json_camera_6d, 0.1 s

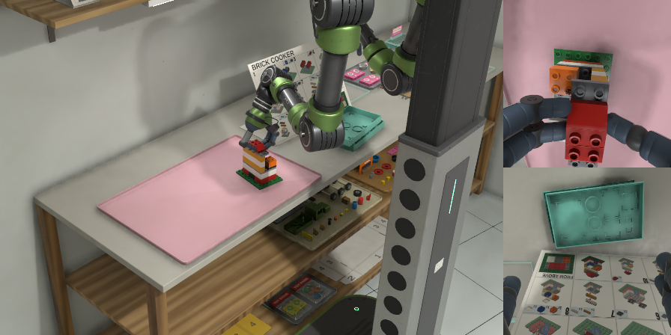R 340 -383 2467, -1 85 53, -61 41 -68, 126, tips 0 -75 146, 12 74 147, -12 74 147. L 24 -55 2234, 2 83 56, -80 35 -49, 25, tips 0 21 128, 12 -21 129, -12 -21 130. Base. Camera 2034, 1 -85 -53
{"right": {"position": [0.340, -0.383, 2.467], "rotation": [0.793, 0.330, -0.513, -0.609, 0.415, -0.676], "gripper": 0.126, "thumb": [0.000, -0.075, 0.146], "index": [0.012, 0.074, 0.147], "middle": [-0.012, 0.074, 0.147]}, "left": {"position": [0.024, -0.055, 2.234], "rotation": [0.601, 0.436, -0.669, -0.799, 0.354, -0.487], "gripper": 0.025, "thumb": [0.000, 0.021, 0.128], "index": [0.012, -0.021, 0.129], "middle": [-0.012, -0.021, 0.130]}, "base": [0.000, 0.000, 0.000]}

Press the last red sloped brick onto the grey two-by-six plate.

{"right": {"position": [0.340, -0.383, 2.468], "rotation": [0.793, 0.328, -0.514, -0.609, 0.415, -0.676], "gripper": 0.126, "thumb": [0.000, -0.075, 0.146], "index": [0.012, 0.074, 0.147], "middle": [-0.012, 0.074, 0.147]}, "left": {"position": [0.025, -0.044, 2.239], "rotation": [0.601, 0.432, -0.673, -0.799, 0.356, -0.485], "gripper": 0.010, "thumb": [0.000, 0.010, 0.124], "index": [0.012, -0.009, 0.124], "middle": [-0.012, -0.009, 0.125]}, "base": [0.000, 0.000, 0.000]}
